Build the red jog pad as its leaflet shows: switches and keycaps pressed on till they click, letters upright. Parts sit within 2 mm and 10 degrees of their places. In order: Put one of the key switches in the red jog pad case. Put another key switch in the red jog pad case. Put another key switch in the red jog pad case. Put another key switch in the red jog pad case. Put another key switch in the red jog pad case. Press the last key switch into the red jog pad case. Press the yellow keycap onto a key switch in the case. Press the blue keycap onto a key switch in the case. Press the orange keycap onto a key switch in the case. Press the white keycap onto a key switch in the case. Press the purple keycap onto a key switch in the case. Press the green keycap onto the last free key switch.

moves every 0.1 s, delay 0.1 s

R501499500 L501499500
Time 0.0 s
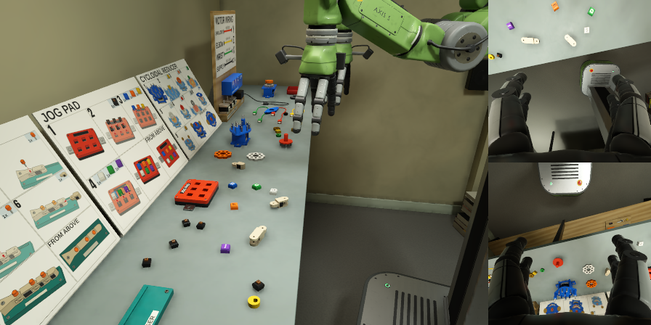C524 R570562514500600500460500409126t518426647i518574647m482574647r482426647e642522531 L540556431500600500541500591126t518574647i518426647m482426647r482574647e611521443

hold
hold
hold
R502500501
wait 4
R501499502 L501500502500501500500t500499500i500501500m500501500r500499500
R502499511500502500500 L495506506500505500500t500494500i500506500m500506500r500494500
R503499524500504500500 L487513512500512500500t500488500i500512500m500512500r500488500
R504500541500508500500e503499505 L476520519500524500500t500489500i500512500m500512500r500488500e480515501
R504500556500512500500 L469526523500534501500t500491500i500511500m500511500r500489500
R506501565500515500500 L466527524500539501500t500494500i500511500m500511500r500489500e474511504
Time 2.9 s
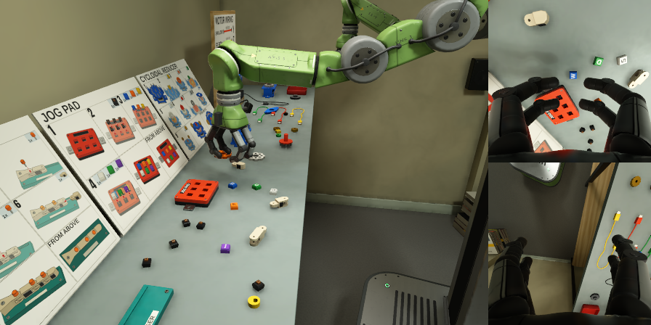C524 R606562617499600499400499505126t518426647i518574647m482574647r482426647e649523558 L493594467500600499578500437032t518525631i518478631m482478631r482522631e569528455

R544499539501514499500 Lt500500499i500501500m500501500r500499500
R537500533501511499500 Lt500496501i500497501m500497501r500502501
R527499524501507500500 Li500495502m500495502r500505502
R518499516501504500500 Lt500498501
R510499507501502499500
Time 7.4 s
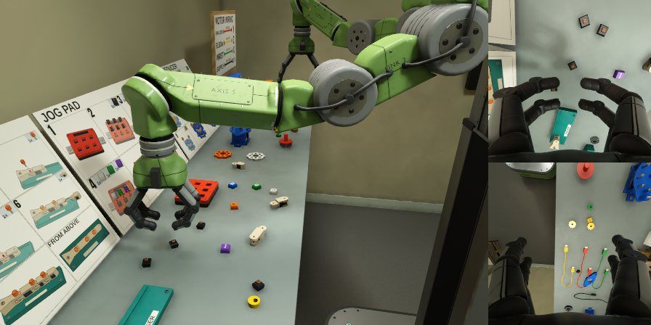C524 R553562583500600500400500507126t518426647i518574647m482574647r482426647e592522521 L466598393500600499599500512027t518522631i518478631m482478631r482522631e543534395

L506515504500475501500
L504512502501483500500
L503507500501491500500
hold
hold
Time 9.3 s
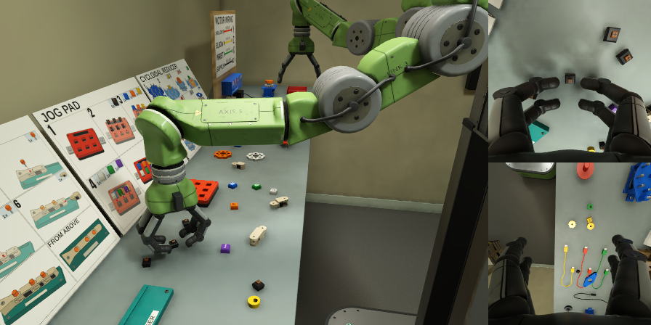C524 R553562583500600500400500507126t518426647i518574647m482574647r482426647e592522521 L468610395500600500587500549027t518522631i518478631m482478631r482522631e545537395

hold
hold
L501501499
L501504499
L501505499
L501505500
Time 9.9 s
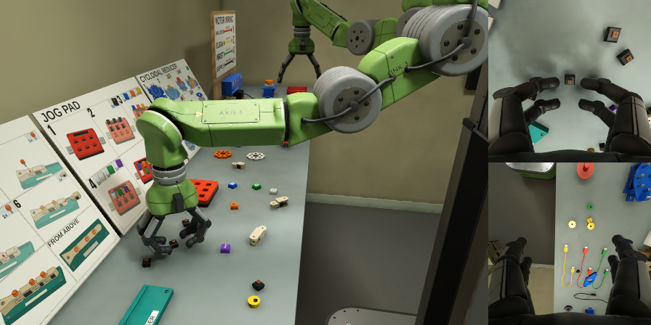C524 R553562583500600500400500507126t518426647i518574647m482574647r482426647e592522521 L468611395500600500587500549027t518522631i518478631m482478631r482522631e545537395

L501505500
L501505500
L500504499
L500504499
L501505499
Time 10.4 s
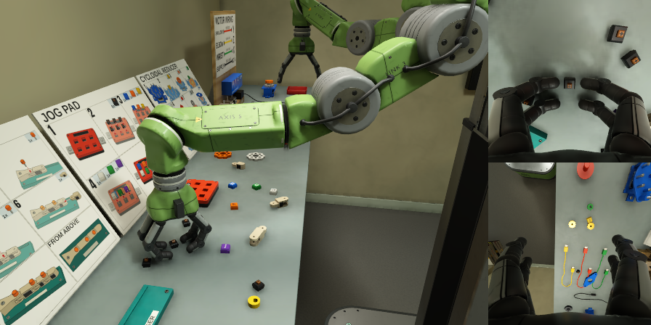C524 R553562583500600500400500507126t518426647i518574647m482574647r482426647e592522521 L468614395500600500587500549027t518522631i518478631m482478631r482522631e544537395

L501499499
hold
hold
hold
hold
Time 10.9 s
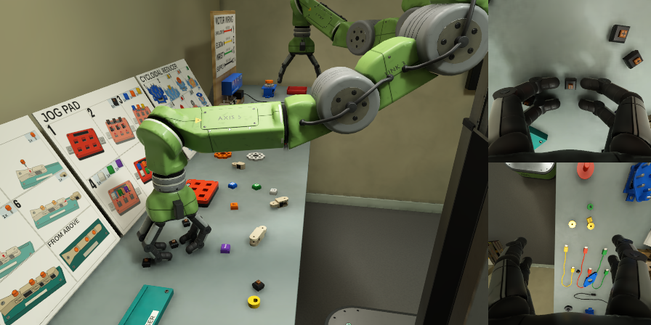C524 R553563583500600500400500507126t518426647i518574647m482574647r482426647e592522521 L468614395500600500587500549027t518522631i518478631m482478631r482522631e544537395

hold
L502499500
L502496500
L501493500
L500491500
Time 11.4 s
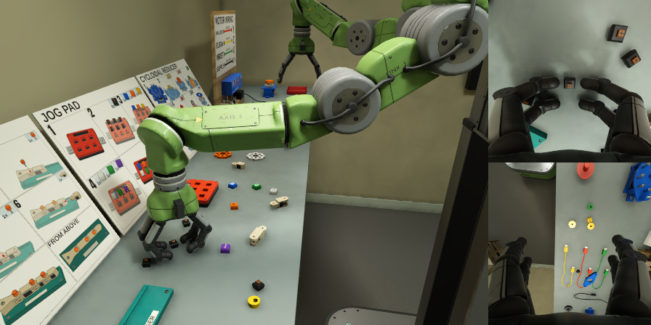C524 R553562583500600500400500507126t518426647i518574647m482574647r482426647e592522521 L468614395500600500587500549027t518522631i518478631m482478631r482522631e544537395

L501493500
L502496500500500499500
hold
hold
Lt500496500i500503500m500503500r500497500
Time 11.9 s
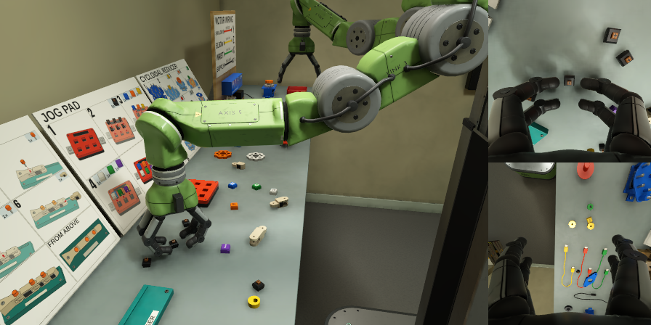C524 R553562583500600500400500507126t518426647i518574647m482574647r482426647e592522521 L468611396500600500587500549027t518522631i518478631m482478631r482522631e544537395

Lt500497499i500503499m500503499r500497499
Lt500492497i500512495m500512495r500488495
Lt500501500i500501500m500501500r500499500
Lt500495498i500508497m500508497r500492497
Lt500502502i500497503m500497503r500503503
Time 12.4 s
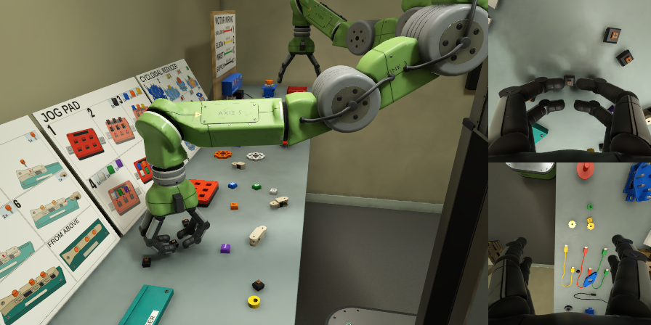C524 R553562583500600500400500507126t518426647i518574647m482574647r482426647e592522521 L468611395500600500587500549016t518517629i518485629m482485629r482515629e544537395

Lt500498499i500504499m500504499r500496499
Lt500502501i500496502m500496502r500504502
Lt500501501
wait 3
L501499499
L501499498t500496500i500502501m500502501r500498501
Lt500494500i500504501m500504501r500496501
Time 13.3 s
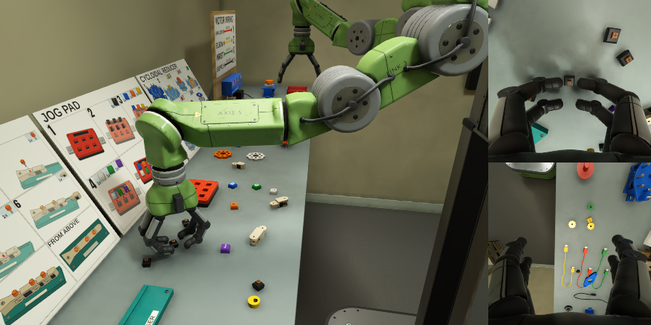C524 R553562583500600500400500507126t518426647i518574647m482574647r482426647e592522521 L468611395500600500587500549018t518517631i518483630m482483630r482517630e544537395

Li500505500m500505500r500495500
Lt500496500i500505500m500505500r500495500
Lt500497500i500506500m500506500r500494500
Lt500497500i500505500m500505500r500495500
Lt500497500i500505500m500505500r500495500
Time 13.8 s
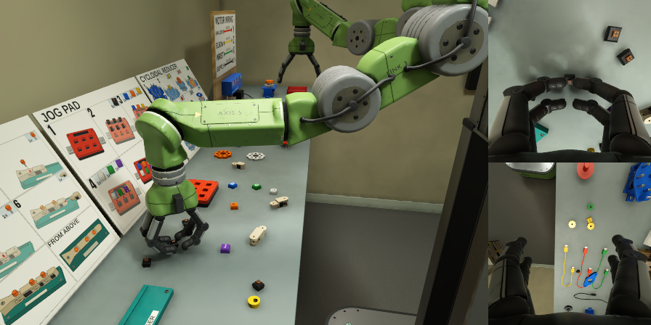C524 R553562583500600500400500507126t518426647i518574647m482574647r482426647e592522521 L468611395500600500587500549006t518511631i518489631m482489631r482512631e544537395

Lt500496500i500506500m500506500r500494500
Lt500496500
Lt500499498i500504497m500503498r500497498
L501501499t500496495i500508493m500507494r500493494
Lt500493493i500513490m500511491r500489491
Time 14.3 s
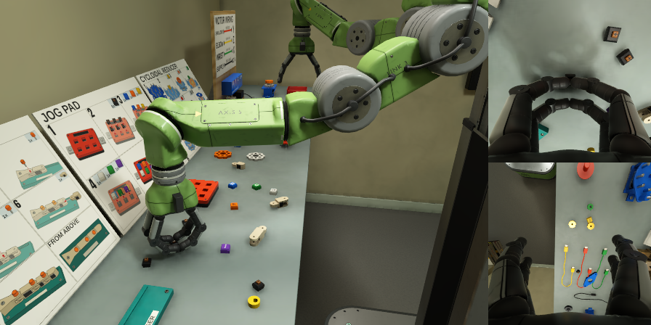C524 R553562583500600500400500507126t518426647i518574647m482574647r482426647e592522521 L468611395500600500587500549000t518508632i518492632m482494632r482507632e544537395

Lt500492494
L501497500t500491495i500513492m500511493r500489493
L501488500500500501500
L501478501500503501500
L500470507500514500500
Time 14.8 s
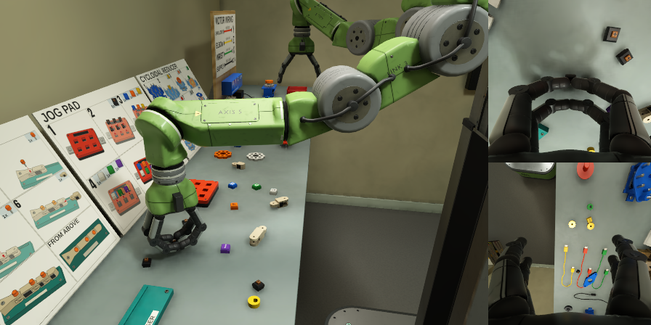C524 R553562583500600500400500507126t518426647i518574647m482574647r482426647e592522521 L468610395500600500587500549000t518509631i518492631m482494630r482506630e545537395

L500468514500527500500
L500474521500536500500
L500483525500539499500
L500490526500540499500
L500493526500540499500
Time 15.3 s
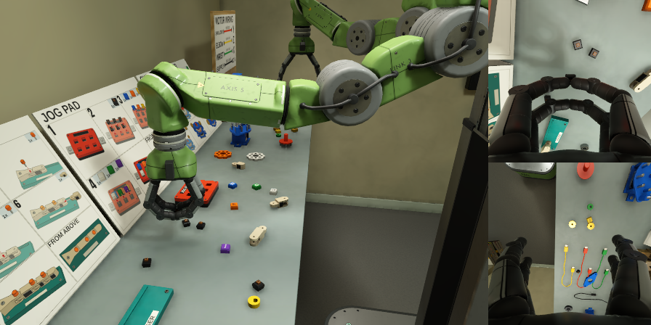C524 R553562583500600500400500507126t518426647i518574647m482574647r482426647e592522521 L468597403499600500600501504000t518509631i518492631m482494630r482506630e545534398

L500495526500540500500
L500495527501539500500
L501497528501539500500
L502498528500540500500
L502498529500540500500
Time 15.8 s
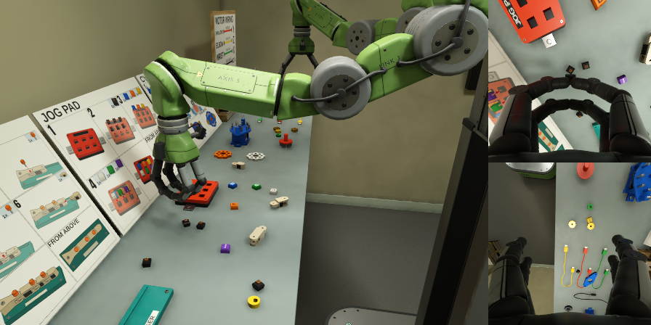C524 R553562583500600500400500507126t518426647i518574647m482574647r482426647e592522521 L467594418500600500578500438000t518509631i518492631m482494630r482506630e544534404

L503499530500540500500
L504498532501539500500
Re499499501 L506499533501538500500e497502515
L506499533500535500500
L506500531500530500500
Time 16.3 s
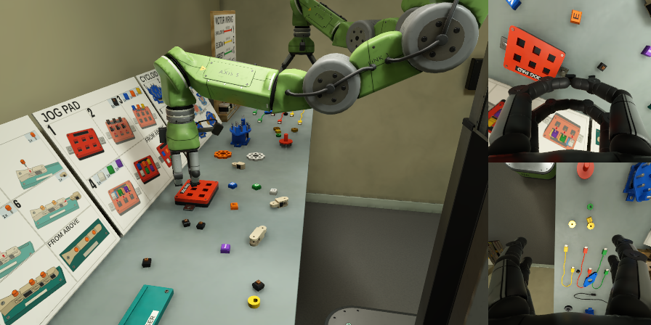C524 R553563584500600500400500507126t518426647i518574647m482574647r482426647e592522521 L469594434500600500519500402000t518509631i518492631m482494630r482506630e542533410

L505498525501522500500
L505500517501514500500
L503499509500507500500
hold
hold
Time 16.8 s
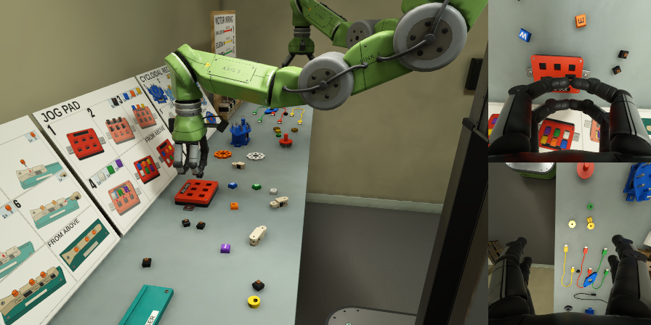C524 R553563584500600500400500507126t518426647i518574647m482574647r482426647e592522521 L471594446500600500483500401000t518509631i518492631m482494630r482506630e542533416

hold
hold
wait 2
L501505497
L502511496500501500500
L502517496
